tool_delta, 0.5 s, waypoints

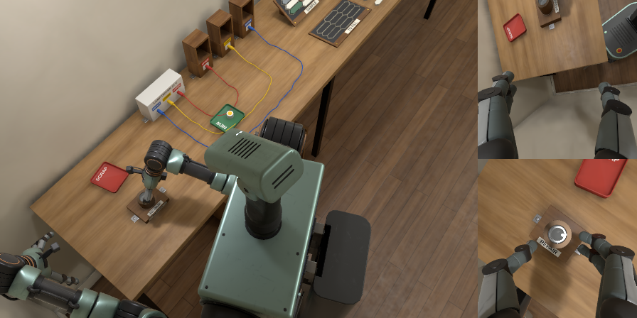R -383 1262 651, -37 93 -3, -1 3 100, 64, tips 0 -41 145, 12 41 147, -12 41 147. L -560 1116 367, 9 90 42, 58 30 -76, 126, tips 0 75 145, 12 -74 147, -12 -74 147. Base. Camera 1368, -5 85 52, 100 5 0

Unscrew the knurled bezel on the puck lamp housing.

R496498554498456500504t500497500i500501500m500501500 L500500500500500500500
